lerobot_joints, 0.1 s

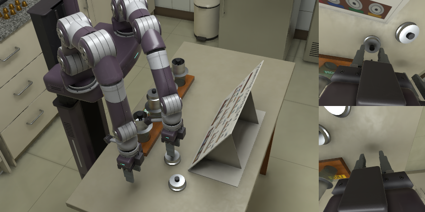R joints 32 27 45 97 1 10 -33, 329 -360 78, 0 0 -100, 0 -100 0, 42. L joints -47 65 16 55 0 44 47, 414 -193 68, -1 0 -100, 0 -100 0, 42. Torso joints 832. Base. Camera 807 -1041 1137, -34 66 -67, 91 40 -7
{"right_j1.pos": 32.4, "right_j2.pos": 26.6, "right_j3.pos": 45.5, "right_j4.pos": 97.4, "right_j5.pos": 1.0, "right_j6.pos": 10.5, "right_j7.pos": -33.2, "right_grip.pos": 45, "left_j1.pos": -47.0, "left_j2.pos": 64.7, "left_j3.pos": 16.4, "left_j4.pos": 54.7, "left_j5.pos": 0.4, "left_j6.pos": 44.3, "left_j7.pos": 46.5, "left_grip.pos": 44, "t1.pos": 831.6, "forward.pos": 0.0, "left.pos": 0.0, "turn_left.pos": 0.0}

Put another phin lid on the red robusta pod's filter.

{"right_j1.pos": 32.4, "right_j2.pos": 26.6, "right_j3.pos": 45.5, "right_j4.pos": 97.4, "right_j5.pos": 1.0, "right_j6.pos": 10.5, "right_j7.pos": -33.2, "right_grip.pos": 45, "left_j1.pos": -47.0, "left_j2.pos": 65.0, "left_j3.pos": 16.4, "left_j4.pos": 54.5, "left_j5.pos": 0.4, "left_j6.pos": 44.3, "left_j7.pos": 46.5, "left_grip.pos": 44, "t1.pos": 831.6, "forward.pos": 0.1, "left.pos": -0.1, "turn_left.pos": 0.0}
